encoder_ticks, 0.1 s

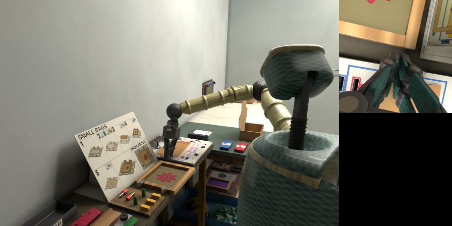R joints 123 43 56 104 -54 -66 -57, 721 -151 26, -7 28 -96, 98 22 -1, 4. Torso joints 461. Camera -182 784 595, 67 -70 -25, -72 -69 -1
3450,2542,2688,3232,1431,1293,1405,4,461

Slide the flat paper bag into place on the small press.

3452,2541,2685,3232,1430,1299,1421,5,461
